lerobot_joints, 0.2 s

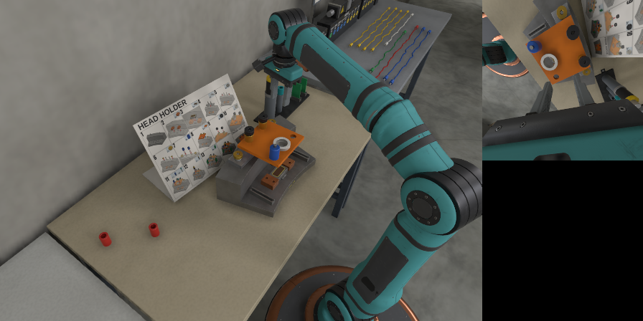R joints -8 -8 92 0 96 79, 555 74 337, 0 0 -100, 94 33 0, 42. Base. Camera -211 488 949, 65 -24 -72, -35 -94 1
{"j1.pos": -8.4, "j2.pos": -8.3, "j3.pos": 91.8, "j4.pos": 0.2, "j5.pos": 96.5, "j6.pos": 79.0, "grip.pos": 38, "forward.pos": 0.0, "left.pos": 0.0, "turn_left.pos": 0.0}

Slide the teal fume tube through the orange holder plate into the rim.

{"j1.pos": -3.6, "j2.pos": -2.3, "j3.pos": 86.8, "j4.pos": 0.2, "j5.pos": 95.5, "j6.pos": 77.2, "grip.pos": 41, "forward.pos": 0.0, "left.pos": -0.1, "turn_left.pos": 0.0}
